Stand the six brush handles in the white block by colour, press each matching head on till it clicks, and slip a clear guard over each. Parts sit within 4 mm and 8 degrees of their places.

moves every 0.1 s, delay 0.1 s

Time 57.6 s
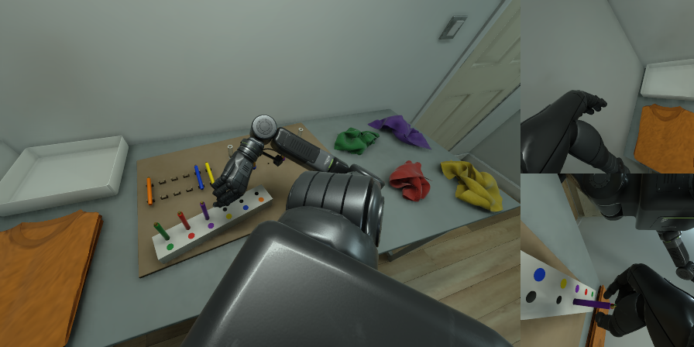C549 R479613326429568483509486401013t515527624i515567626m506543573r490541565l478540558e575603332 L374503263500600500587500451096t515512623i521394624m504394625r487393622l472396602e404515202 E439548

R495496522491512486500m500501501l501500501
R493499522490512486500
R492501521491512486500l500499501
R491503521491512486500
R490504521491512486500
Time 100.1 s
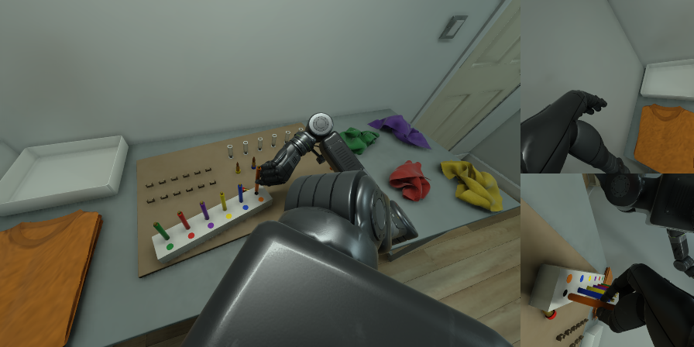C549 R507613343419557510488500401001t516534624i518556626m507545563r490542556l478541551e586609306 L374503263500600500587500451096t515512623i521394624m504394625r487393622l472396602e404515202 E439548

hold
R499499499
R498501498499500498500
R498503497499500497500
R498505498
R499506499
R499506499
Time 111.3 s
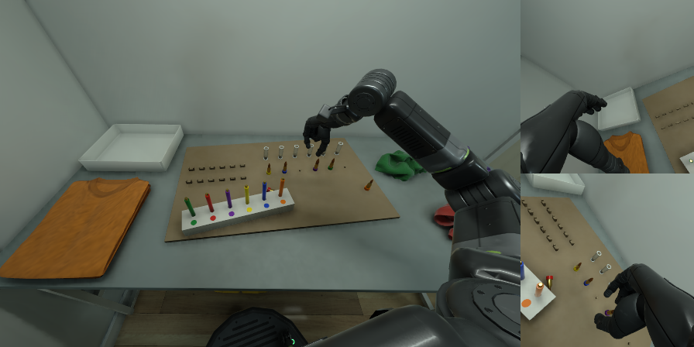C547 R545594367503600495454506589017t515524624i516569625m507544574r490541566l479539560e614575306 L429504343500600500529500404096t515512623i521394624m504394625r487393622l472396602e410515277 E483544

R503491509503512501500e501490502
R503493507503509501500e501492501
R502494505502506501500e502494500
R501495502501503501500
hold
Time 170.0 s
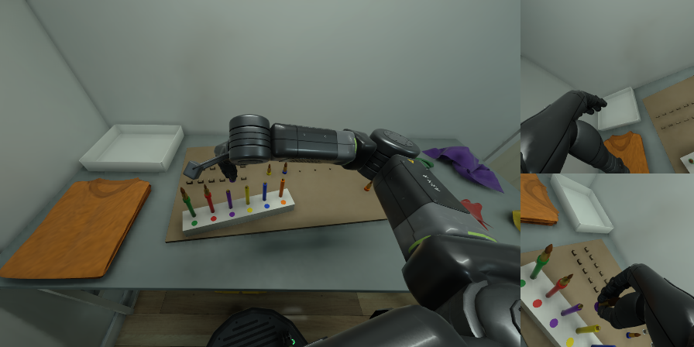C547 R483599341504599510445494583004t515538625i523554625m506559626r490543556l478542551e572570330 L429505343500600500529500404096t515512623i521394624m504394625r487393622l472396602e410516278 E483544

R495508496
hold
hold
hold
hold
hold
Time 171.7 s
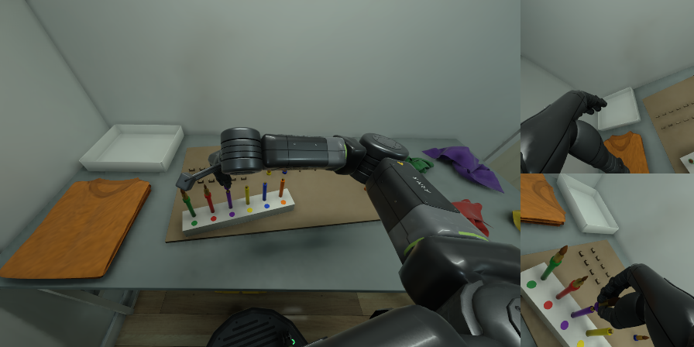C547 R481603339505599509445495583004t514537625i524554625m506559626r490543556l478542551e568573331 L429505343500600500529500404096t515512623i521394624m504394625r487393622l472396602e410516278 E483544

R500505499
R500505499
R501505499
R501505499
R501505499
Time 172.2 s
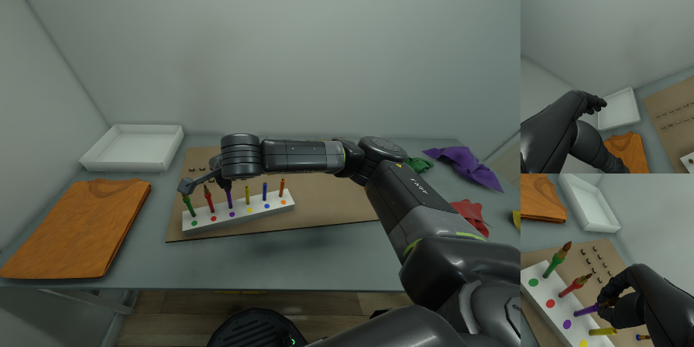C547 R481606339505599509445495583004t514538625i524554625m506558625r490543556l478542551e568575330 L429505343500600500529500404096t515512623i521394624m504394625r487393622l472396602e410516278 E483544

R501507498
R501508498
R502510498
R502511498
R502512498
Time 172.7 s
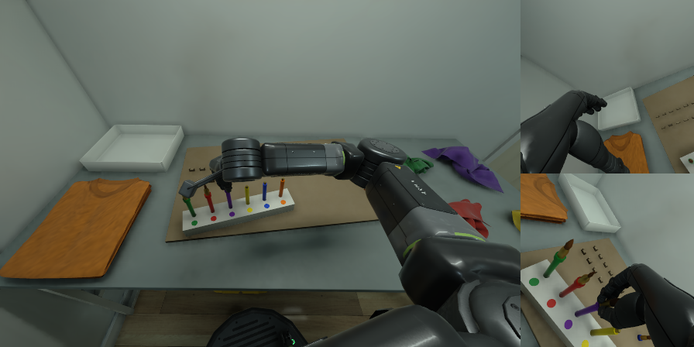C547 R481608339504599510445494583003t514537625i524553625m506558625r490543556l478542551e568576330 L429505343500600500529500404096t515512623i521394624m504394625r487393622l472396602e410516278 E483544

R502513498
R502514497498500499500t502514496i499497499m500493499
R502515498
R503515497
R503518497
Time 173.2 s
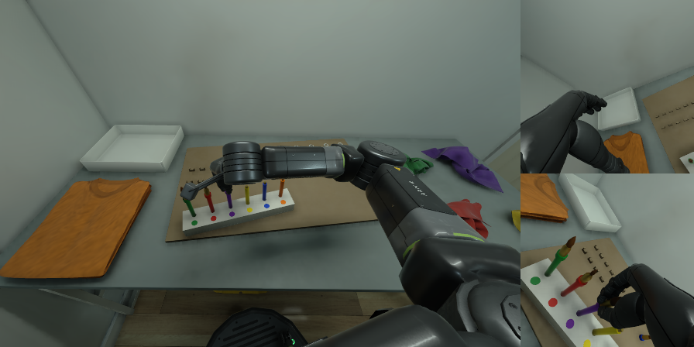C547 R480609339504599510445494583003t514537625i524552625m506558624r490543556l478542551e569577330 L429505343500600500529500404096t515512623i521394624m504394625r487393622l472396602e410516278 E483544

R503520497
R500500501499500500500
R500499501498500499500
hold
hold
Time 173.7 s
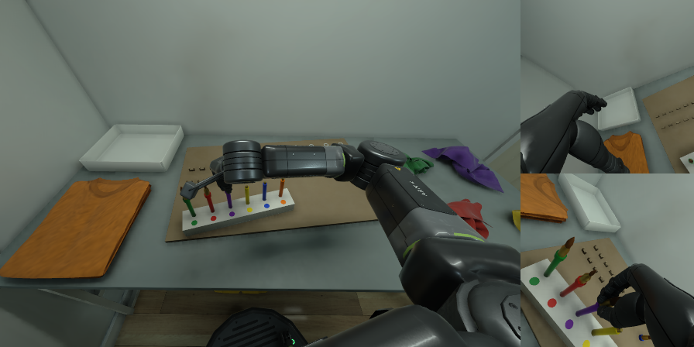C547 R481608339504599510445494583003t515537625i524553625m506558625r490543556l478542551e569577330 L429505343500600499529499404096t515512623i521394624m504394625r487393622l472396602e410516278 E483544

hold
hold
hold
R501501499499499499500t500510497i499497499m500494498
R501500499t500503499i500499499m500498499
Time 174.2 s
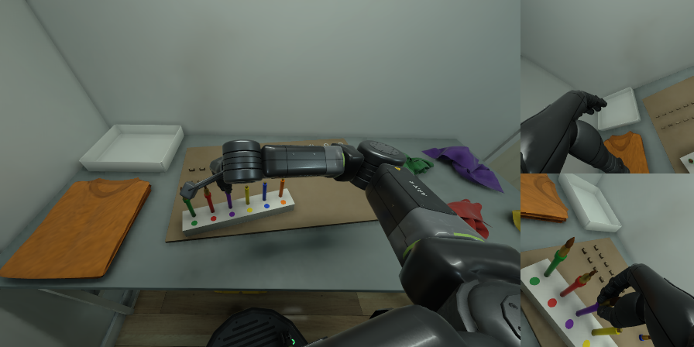C547 R481608339504599509445494583003t515537625i524553625m506558625r490543556l478542551e568577330 L429505343500600500529500404096t515512623i521394624m504394625r487393622l472396602e410516278 E483544

Rt500499500i500501500m500501500
Rt500499500i500502500m500502500
Rt500499499i500502500m500502500
R500499499t500498499i500503500m500503500
R500493499t500494499i500507500m500505500r500499501l500499501
R500484499t500490500i500511500m500510500r500499502
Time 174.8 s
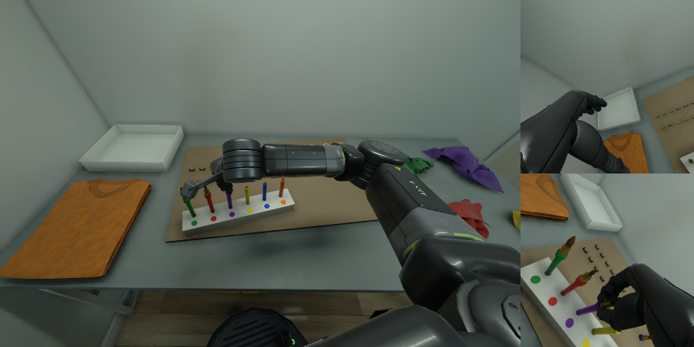C547 R481609339505600509444496583009t515535625i524555625m507561625r490543556l478542551e569577330 L429505343500600500529500404096t515512623i521394624m504394625r487393622l472396602e410516278 E483544

R500470499t500493500m500506500r500498506l501498505
R501459500t500497500m500501500r500499504l501499503
R504451506r500499507l501499506
R509451513r500499505e504472503
R518466525i499500501l500499504e517480500
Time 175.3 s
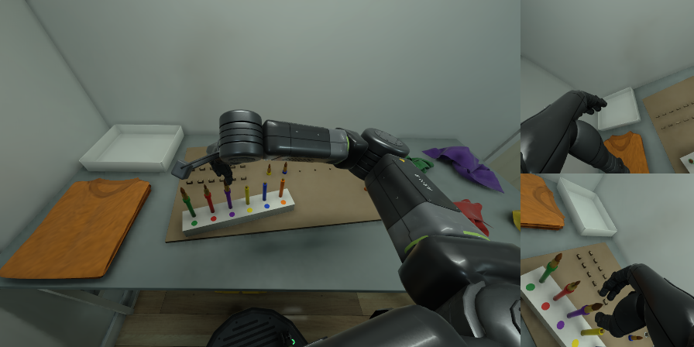C547 R481594340505600509444496583025t515527624i524566625m507567625r490541562l479540556e567569331 L429505343500600500529500404096t515512623i521394624m504394625r487393622l472396602e410516278 E483544

R526485535r500500502l500500502e528492496
R530508540r500500501
R530520541
R528531537
R527534535
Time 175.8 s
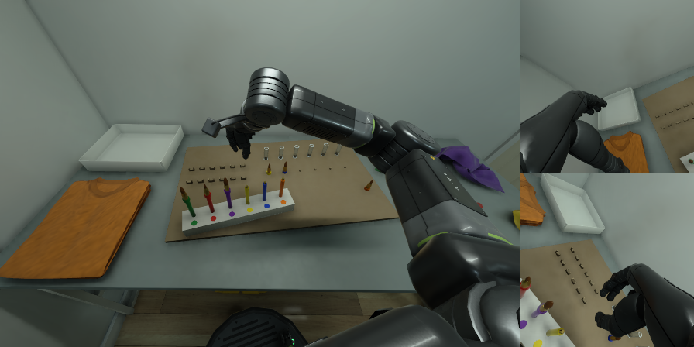C547 R493589356505600508444496583025t515527624i523566626m507567625r490540566l478539560e579566329 L429504343500600500529500404096t515512623i521394624m504394625r487393622l472396602e410516277 E483544

R525536534
R525536534
R524536533
R525537532500500500500
R522536529e510509492
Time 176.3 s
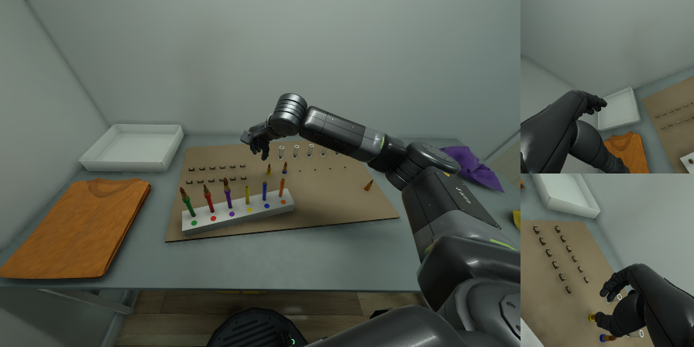C547 R506607374505600508444496583025t515527624i523566626m507567625r490540566l478539560e590575323 L429504343500600500529500404096t515512623i521394624m504394625r487393622l472396602e410516278 E483544

R519534526
R513526518
R508517510
R503508503
hold
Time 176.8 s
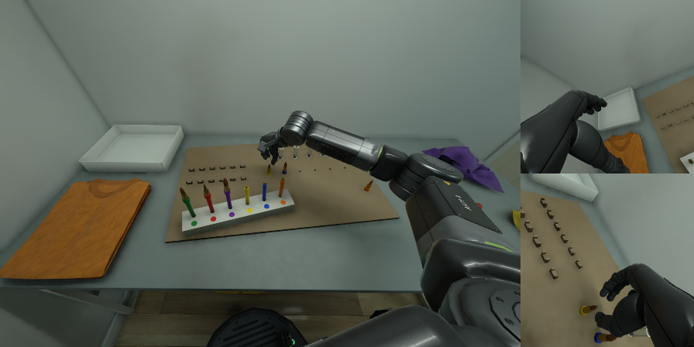C547 R514622386505600508444496583025t515527624i523566626m507567625r490540566l478539560e593579321 L429505343500600500529500404096t515512623i521394624m504394625r487393622l472396602e409516277 E483544

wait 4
R499498499
hold
R499498499
hold
hold
R499503499
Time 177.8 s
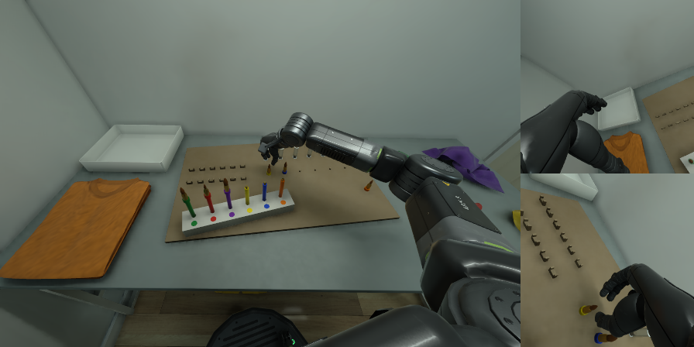C547 R514623386505600508444496583025t515527624i523566626m507567625r490540566l478539560e593580321 L429505343500600500529500404096t515512623i521394624m504394625r487393622l472396602e409516278 E483544

R499508499
R499516499501500500500
R500521500
R500524500501500501500
R499523499
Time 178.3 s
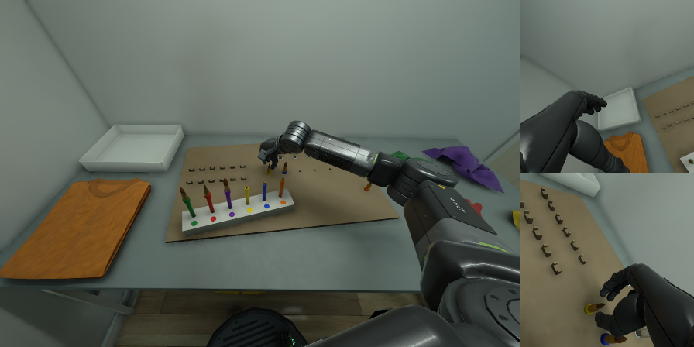C547 R514630386505599509444495583025t515527624i523566626m507567625r490540566l478539560e592582320 L429505343500600500529500404096t515512623i521394624m504394625r487393622l472396602e409516278 E483544

R499519499
R500513499
R500505499
hold
hold
